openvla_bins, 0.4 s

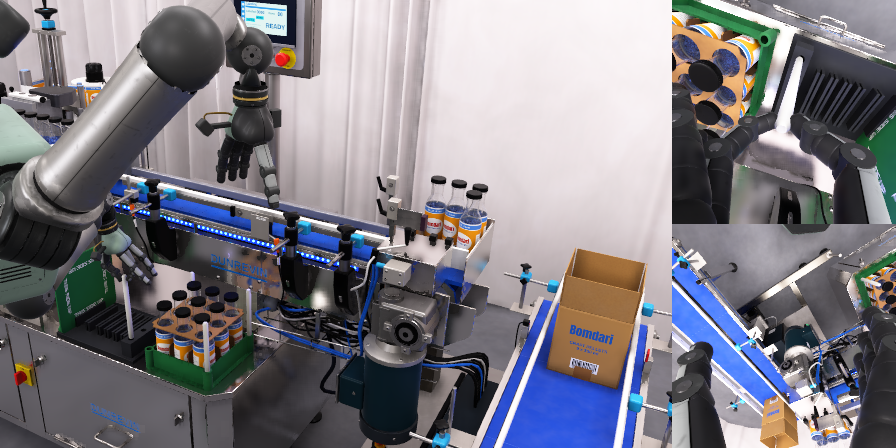R -150 -69 1172, -4 91 41, -59 -35 73, 126, tips 0 -75 145, 23 74 147, 0 74 147, -23 74 147. L -580 143 1804, 14 87 47, -96 1 28, 7, tips 0 13 144, 23 -86 142, 0 -12 146, -23 -79 144. Base. Camera 1146, 4 -91 -40

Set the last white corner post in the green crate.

128 128 128 128 128 128 255 128 128 128 128 128 128 128 128 128 128 128 128 145 121 108 128 132 130 0 128 128 128 128 128 128 128 128 128 128 128 128 128 128 128
